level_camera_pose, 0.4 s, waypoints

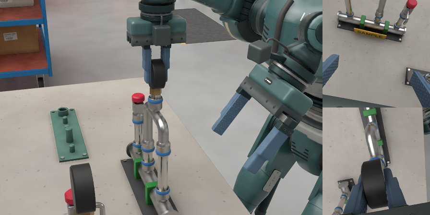R -9 348 887, -1 100 -3, 96 2 29, 24. L 118 354 617, -57 80 -17, -28 0 96, 110. Base. Camera 669, 0 43 90, 100 -1 0
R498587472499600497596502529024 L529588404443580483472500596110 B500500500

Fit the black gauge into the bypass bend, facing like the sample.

R498587472499600497596502529042
